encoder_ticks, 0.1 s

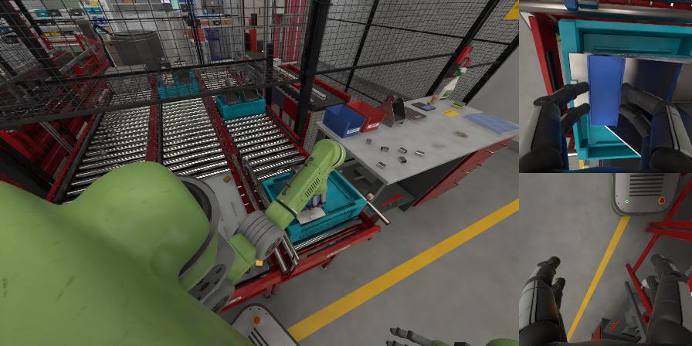R joints 19 -36 59 94 107 163 -2, 354 -293 97, 0 0 -100, 0 100 0, 126, tips 18 -74 147, 18 74 147, -18 74 147, -18 -74 147. L joints -2 -5 80 42 109 155 -1, 534 195 193, 2 7 -100, 42 91 7, 44, tips 18 29 147, 18 -31 146, -18 -31 146, -18 29 146. Torso joints 729. Base. Head 43 46. Camera 92 54 777, 51 48 -72, 68 -73 0
2266,1641,2722,3121,3262,3902,2020,126,18,-74,147,18,74,147,-18,74,147,-18,-74,147,2021,1996,2953,2525,3293,3815,2042,44,18,29,147,18,-31,146,-18,-31,146,-18,29,146,729,0,0,2048,2537,2569

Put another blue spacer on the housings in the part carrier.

2265,1641,2723,3121,3262,3903,2020,126,18,-74,147,18,74,147,-18,74,147,-18,-74,147,2025,2000,2950,2520,3296,3817,2039,29,18,18,144,18,-16,143,-18,-17,143,-18,17,143,729,0,0,2048,2537,2569
